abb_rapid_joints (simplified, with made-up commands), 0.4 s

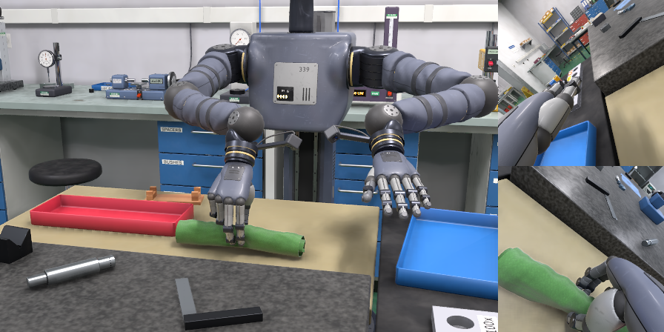R joints 79 2 -82 54 47 -66 56, 711 27 831, 0 0 -100, 100 3 0, 24, tips 14 25 125, 23 63 126, 6 64 126, -10 41 61, -21 40 55. L joints 80 49 -86 90 32 -59 71, 707 297 881, 30 7 -95, -92 -22 -31, 30, tips 55 -104 74, 27 -143 97, 5 -153 102, -18 -144 98, -40 -122 85. Torso joints 599. Base. Camera 1682 349 1238, -92 -29 -26, -29 96 -1
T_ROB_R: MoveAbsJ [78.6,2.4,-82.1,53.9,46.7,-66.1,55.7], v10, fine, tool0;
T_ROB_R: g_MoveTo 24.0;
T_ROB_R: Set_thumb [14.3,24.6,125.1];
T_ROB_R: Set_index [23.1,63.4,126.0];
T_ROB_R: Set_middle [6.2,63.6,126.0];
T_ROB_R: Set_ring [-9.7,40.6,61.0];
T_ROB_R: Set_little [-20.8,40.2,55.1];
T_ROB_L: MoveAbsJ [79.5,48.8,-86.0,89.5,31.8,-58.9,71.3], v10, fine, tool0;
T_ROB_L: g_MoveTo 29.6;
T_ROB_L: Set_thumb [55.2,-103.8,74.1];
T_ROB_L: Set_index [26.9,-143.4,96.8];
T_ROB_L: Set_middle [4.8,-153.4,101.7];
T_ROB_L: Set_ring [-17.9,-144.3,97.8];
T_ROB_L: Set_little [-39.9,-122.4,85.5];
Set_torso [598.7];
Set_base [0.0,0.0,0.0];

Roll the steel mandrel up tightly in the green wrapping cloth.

T_ROB_R: MoveAbsJ [84.2,7.6,-80.3,61.0,50.9,-72.0,54.3], v200, fine, tool0;
T_ROB_R: g_MoveTo 0.4;
T_ROB_R: Set_thumb [18.6,58.9,113.3];
T_ROB_R: Set_index [21.8,46.4,120.0];
T_ROB_R: Set_middle [5.4,47.9,119.0];
T_ROB_R: Set_ring [-9.6,40.4,61.3];
T_ROB_R: Set_little [-20.0,38.9,55.2];
T_ROB_L: MoveAbsJ [79.8,48.6,-85.9,89.4,32.1,-59.0,71.1], v10, fine, tool0;
T_ROB_L: Set_thumb [55.2,-103.7,74.2];
T_ROB_L: Set_index [27.2,-143.2,96.7];
T_ROB_L: Set_ring [-18.0,-144.4,97.7];
T_ROB_L: Set_little [-39.9,-122.5,85.3];
Set_torso [596.5];
